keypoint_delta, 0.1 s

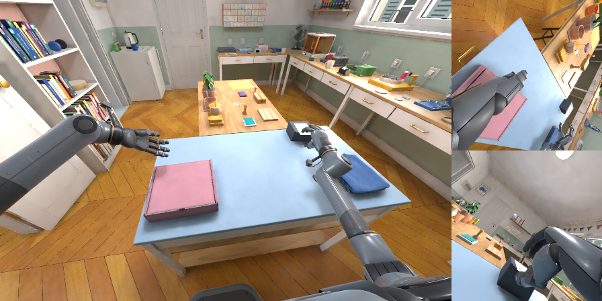R 398 464 594, -4 61 79, -2 -80 61, 44, tips 17 17 123, 26 77 125, 6 78 125, -15 78 121. L -222 341 445, 98 4 19, 11 -91 -41, 22, tips 58 -103 74, 32 -129 104, 6 -153 102, -22 -144 97. Base. Head -9 43. Camera 580, 0 68 73, 100 0 0

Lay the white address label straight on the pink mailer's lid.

R526514508502499502502490505t500500500i500501500m500500500r500500500 L500500500500496498499504502t501500500i500500499m500500500r500500500 E499500
